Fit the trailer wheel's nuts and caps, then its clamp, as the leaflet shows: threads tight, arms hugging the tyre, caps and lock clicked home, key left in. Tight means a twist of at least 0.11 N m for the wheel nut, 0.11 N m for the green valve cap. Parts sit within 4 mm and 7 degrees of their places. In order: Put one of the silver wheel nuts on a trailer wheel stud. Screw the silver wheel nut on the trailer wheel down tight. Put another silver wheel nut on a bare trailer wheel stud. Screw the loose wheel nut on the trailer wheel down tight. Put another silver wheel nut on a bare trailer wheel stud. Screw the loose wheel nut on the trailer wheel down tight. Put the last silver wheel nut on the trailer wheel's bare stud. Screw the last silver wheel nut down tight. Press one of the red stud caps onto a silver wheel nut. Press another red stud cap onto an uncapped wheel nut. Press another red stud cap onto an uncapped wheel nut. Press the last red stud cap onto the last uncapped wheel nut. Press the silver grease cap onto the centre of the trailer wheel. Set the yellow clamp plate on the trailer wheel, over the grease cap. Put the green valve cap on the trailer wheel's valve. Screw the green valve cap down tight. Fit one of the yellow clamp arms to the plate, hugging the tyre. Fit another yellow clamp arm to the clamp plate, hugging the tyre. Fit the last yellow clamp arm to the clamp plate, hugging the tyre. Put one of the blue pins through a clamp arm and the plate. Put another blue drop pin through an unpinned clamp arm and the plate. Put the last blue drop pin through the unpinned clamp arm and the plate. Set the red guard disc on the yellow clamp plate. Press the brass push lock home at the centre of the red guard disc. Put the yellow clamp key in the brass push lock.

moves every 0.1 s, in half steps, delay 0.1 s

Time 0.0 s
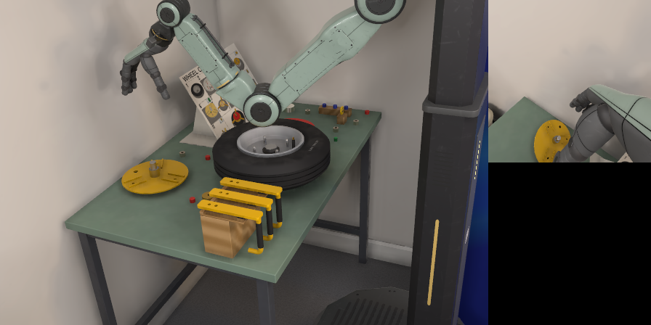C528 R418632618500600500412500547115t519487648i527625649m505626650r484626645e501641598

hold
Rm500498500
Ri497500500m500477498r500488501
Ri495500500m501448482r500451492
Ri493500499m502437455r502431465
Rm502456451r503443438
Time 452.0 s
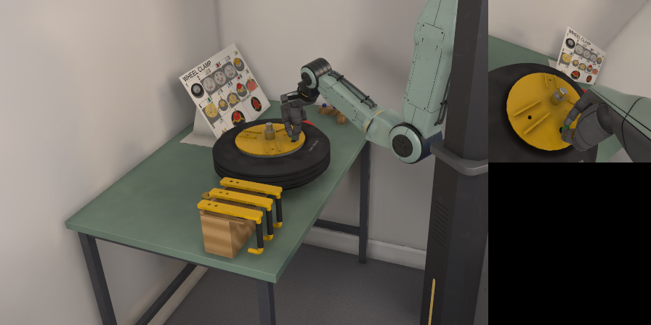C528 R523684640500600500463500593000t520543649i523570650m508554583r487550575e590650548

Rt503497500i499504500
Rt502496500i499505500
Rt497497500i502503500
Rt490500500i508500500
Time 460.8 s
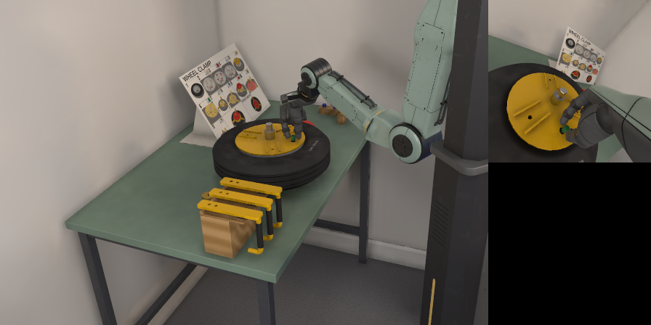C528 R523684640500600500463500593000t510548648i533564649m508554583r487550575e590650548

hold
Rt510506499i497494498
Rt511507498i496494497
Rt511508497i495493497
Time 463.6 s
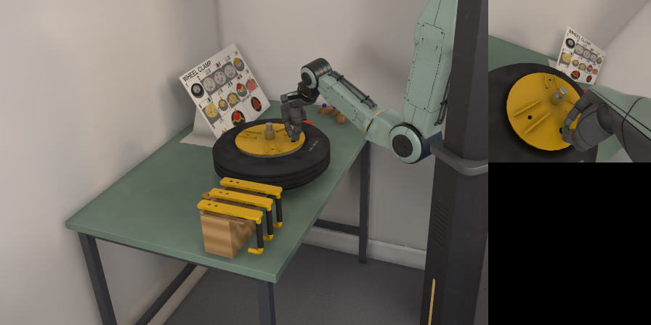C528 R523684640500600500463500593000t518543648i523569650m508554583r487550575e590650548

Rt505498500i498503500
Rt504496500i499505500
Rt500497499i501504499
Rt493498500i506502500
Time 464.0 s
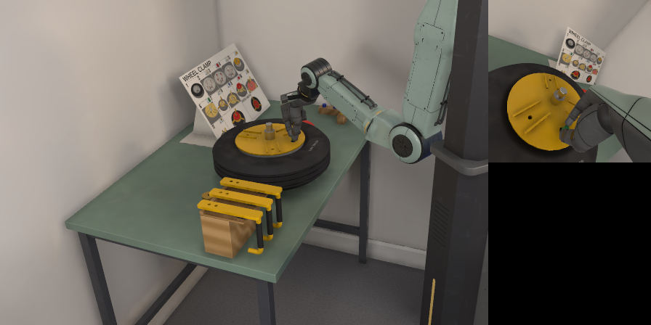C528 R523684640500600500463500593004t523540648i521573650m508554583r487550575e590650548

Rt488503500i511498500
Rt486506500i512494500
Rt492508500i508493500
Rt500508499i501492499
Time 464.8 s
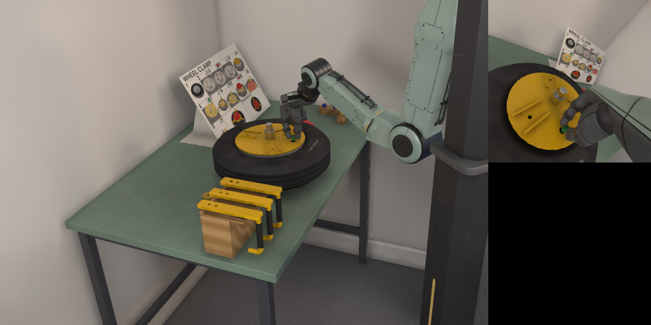C528 R523684639500600500463500593000t511548648i531564650m508554583r487550575e590650548

Rt510506498i496494497
Rt511507498i496494497
Rt512508497i495494496
Rt513508497
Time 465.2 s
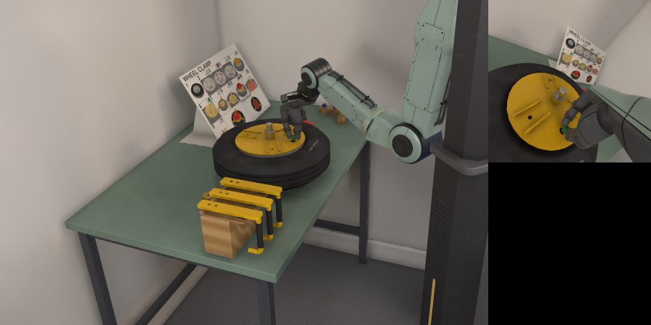C528 R523684640500600500463500593000t511546648i528567650m508554583r487550575e590650548

Rt513509497i496492497
Rt513509497
hold
Rt509507498i500492497
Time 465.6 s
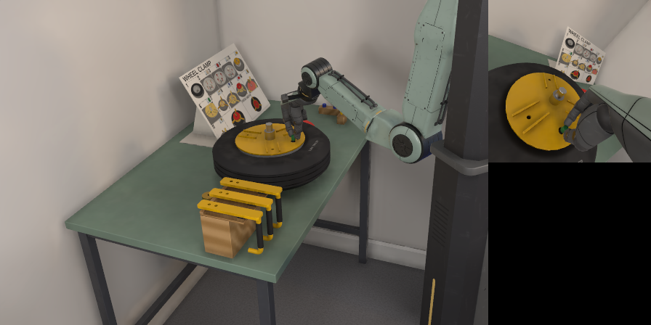C528 R523684640500600500463500593000t515545648i523569650m508554583r487550575e590650548

R497502497t508500500i499499499
Rt508494501i498505500
Ri499505500
Rt502497500
Ri501502500
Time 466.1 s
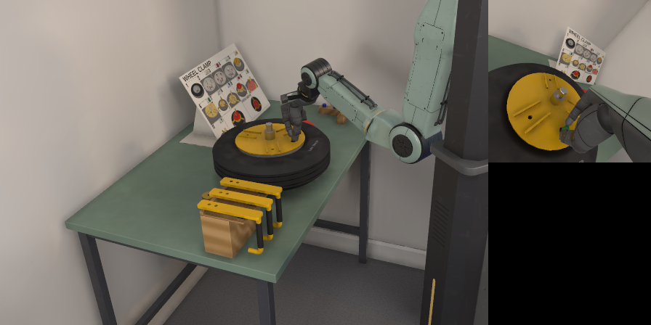C528 R523684640500600500463500593004t523540648i521573650m508554583r487550575e590650548

Rt498499500
Rt501500500
Rt499500500i499500500m500500502r500500501
Rt498499500m500500503r500498505
Rt497499500
Rt498497500i499502500m500500502
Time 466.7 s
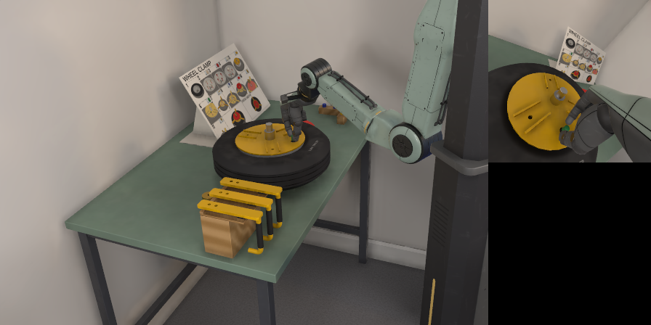C528 R523684640500600500463500593007t521538648i521575650m508554585r487549577e590650548

Rm500500502
R500496500
R500490500m500499501
R500482500m500499501
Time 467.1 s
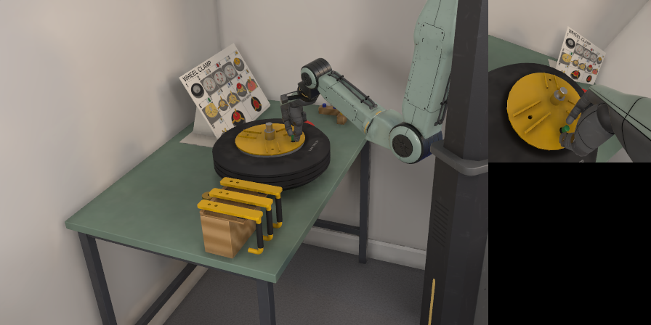C528 R523684640500600500463500593010t520536648i521577650m508554588r487548580e590650548

R500476500m500499501
R500474500m500499501
R500484500
hold
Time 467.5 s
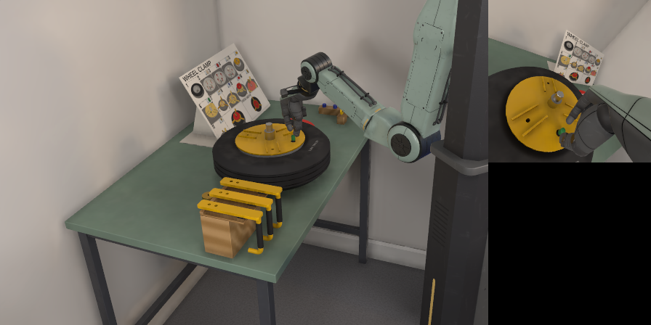C528 R523678640500600501463499593010t520536648i521577650m508552589r487548580e589649549

hold
hold
Rt500497501i500504501
Rt500485503i499518503
Rt500469503i499534502
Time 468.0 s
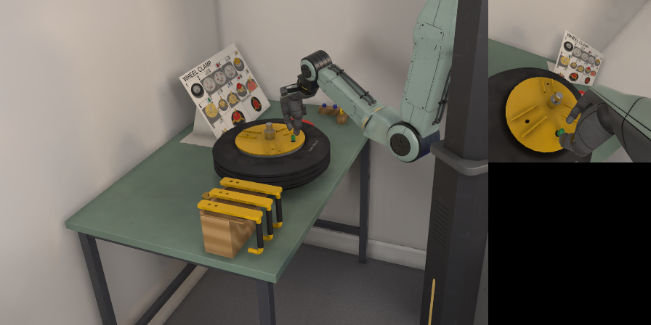C528 R523678640500600500463500593013t519533649i521580651m508552590r487548580e589649550

Rt500461499i499538498
Rt500468496i500528495
hold
hold
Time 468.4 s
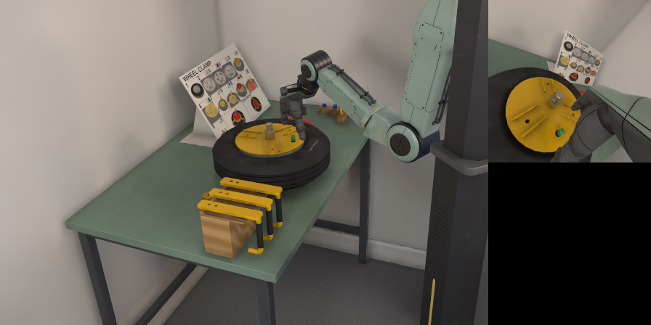C528 R523678640500600500463500593079t519489648i519623649m508552589r487548580e589649550

hold
hold
R502500504500486500500t500506501i500498501
R502500506500474500500t500510501i500494501
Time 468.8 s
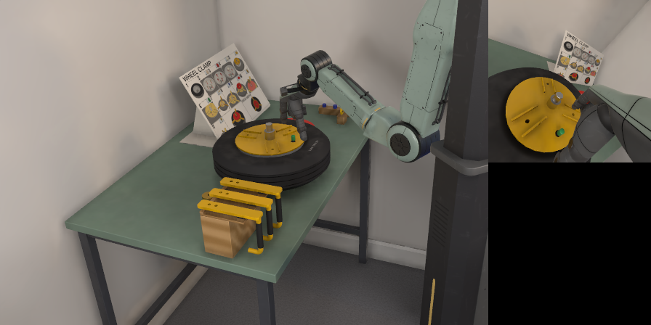C528 R523678640500600500459500591080t519489648i520623649m508552589r487548580e589649550

R502500506500472500500t500511501i500491501
R501500502500472500500t500510500i500491500
R500500500500470500500t500510500i500491500
R500500500500470500500t500510500i500490500
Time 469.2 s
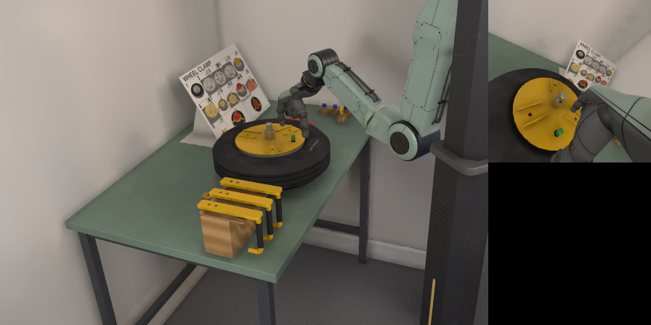C528 R523678640500600500442500582061t520502649i520612650m508552589r487548580e590649551

R498498501498470501500t500510496i500490498
R498498501498472501500t501510489i500490492
R499500503500472500500t502510484i501490487
R500502500500470500500t501506488i502491484
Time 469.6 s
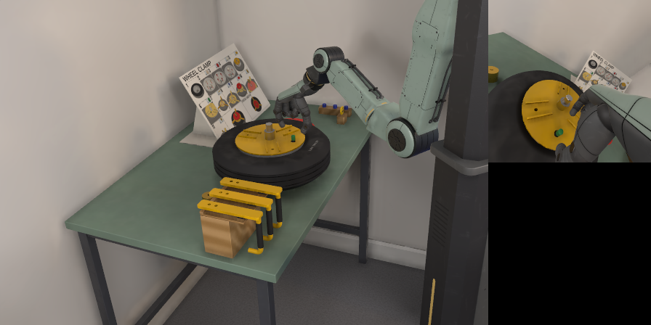C528 R523678641500600500423500564036t521518638i520595641m508552589r487548580e589649554

R500500500500470500500t501506491i502491489
R500498500500472500500t501507495i502491495
R500498500498472501500t500510497i501491499
R500500500498470501500t500509499
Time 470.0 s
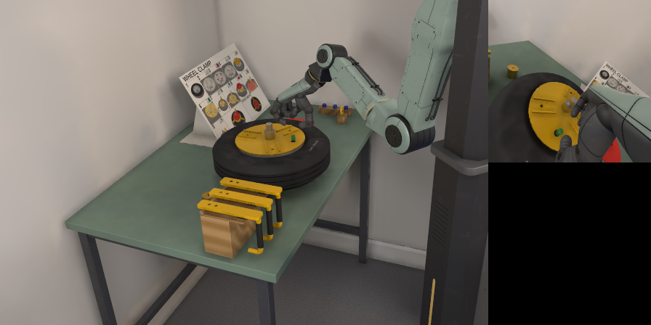C528 R523678640500600500411500545021t522527629i523583631m508552589r487548580e588648558

R499502503500470500500i500495500
R498502501500474500500t500501500
R500516500500484500500i500498500
R500528500t500501500
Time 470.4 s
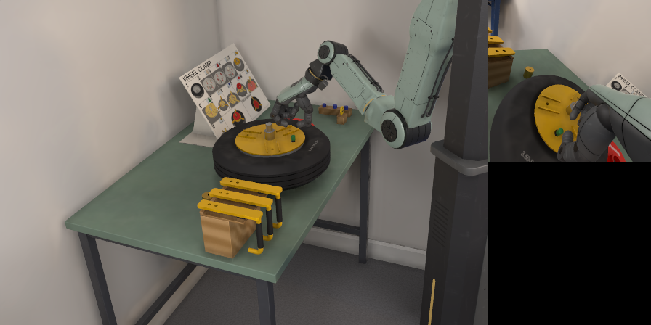C528 R522680641500600501404500528014t522532629i523578631m508552589r487548580e587647562

R500534500t500500499i500498499
R500532500t501502499i501496499m500500498r500500498
R500528500t501500500i500500499m500501500r500500501
R500524500t500502500i500502500m500500501r500500501
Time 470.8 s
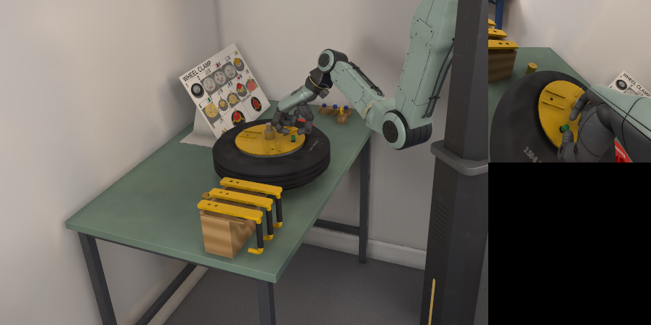C528 R522686641500600500404500528011t522533628i524576630m508552588r487548579e588647561

R500512500500500500500r500500501
R501504497t500501500
hold
hold
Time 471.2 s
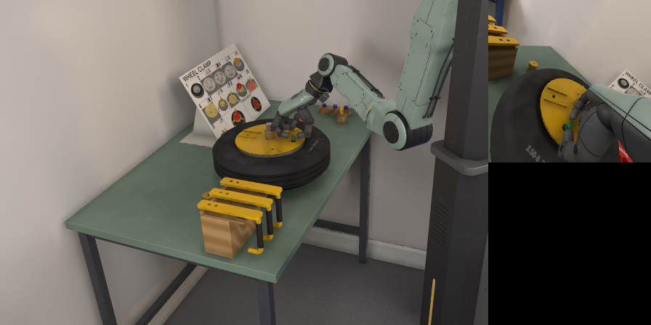C528 R522689641500600500404500528011t522535628i524578630m508552590r487548580e588647560

Rt500501500i500499500
R499500498t500504500i500496500
hold
R499500498t500503500i501496500
Rt500502500i501496500
Ri501496500
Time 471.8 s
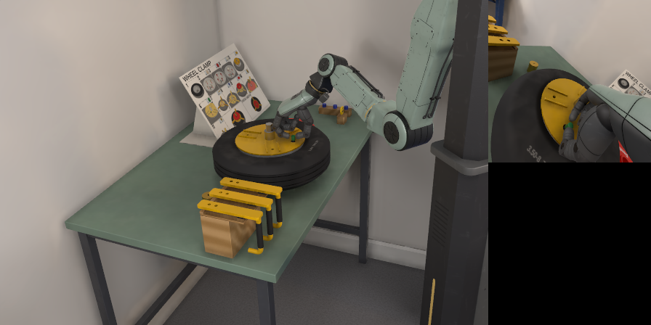C528 R522689640500600500404500528006t522538628i524574630m508552590r487548580e588647560

Rt500502500i500496500
Rt500498500i500496500
Ri500496500
Rt500502499i500498499
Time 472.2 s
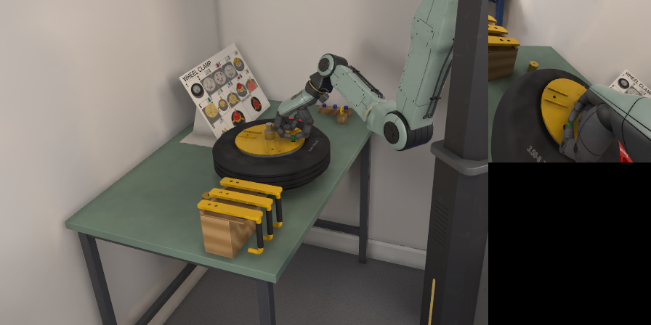C528 R522689640500600500404500528002t522539629i524569630m508552590r487548580e588647560

Rt501510496i502493496m500500497r500500497
R502500499t502516493i503487492m500499496r500500496
Rt502517491i503485490m500500496
Rt501516492i502484490m500500496r500500496
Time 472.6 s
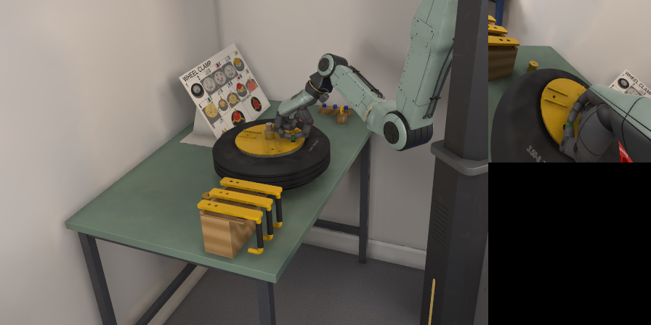C528 R522689640500600500404500528000t523542628i526568630m508552586r487548576e588647560

R499500498500502500500t501517492i502483490m500500496
R500500500500508500500t501513494i502486492m500500496r500500497
R502500499500516500500t501509496i501490495m500500496r500501497
R502500499500520500500t501508497i501491495m500500496r500501497
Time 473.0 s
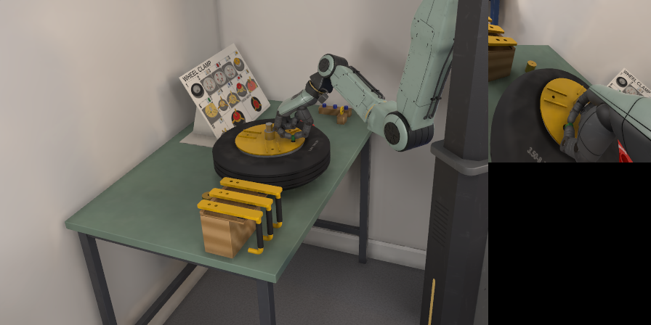C528 R522688640500600500406500534000t522542628i526568631m508552581r487549572e589648558

R500500500500520500500t501510496i501489494m500500496r500501497
R500500500500520500500t502512495i502487493m500501497r500501497
R502500499500520500500t502508496i501491495m500501498
R503500501500520500500t503507497m500502499r500501498
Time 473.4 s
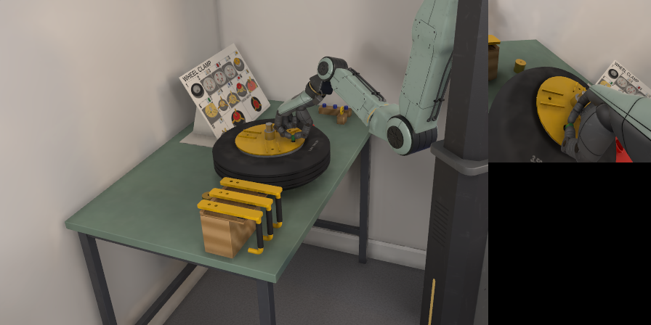C528 R522688640500600500411500546000t521542628i524568631m508553577r487550569e590648556

R503500501500520500500t503509496i502490494r500502499
R502500499500520500500t503511495i502488493
R502502499500518500500t503509496i502490494
R503502501500512500500t503511495i502488493
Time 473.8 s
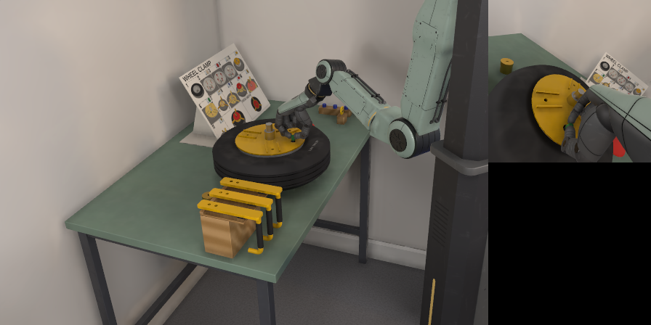C528 R522688640500600500419500559000t521542628i524568631m508554576r487552567e590649553

Rt504513494i503487492
Rt504514493i503485491
Rt504516492i503483490
Rt503517491i502483489
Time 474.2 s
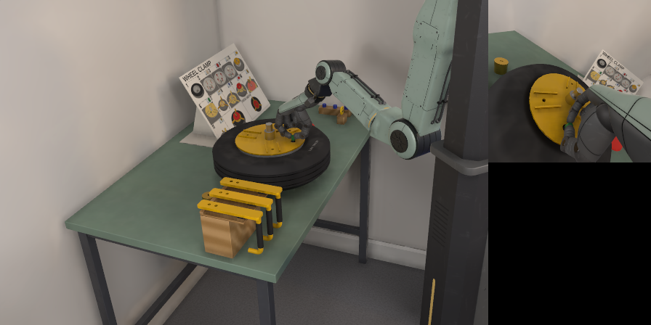C528 R523688640500600500422500562000t523543628i528568631m508554576r487552567e591649552

R499502498500508500500
R500500500500516500500
R503502501500520500500
R503502501500520500500
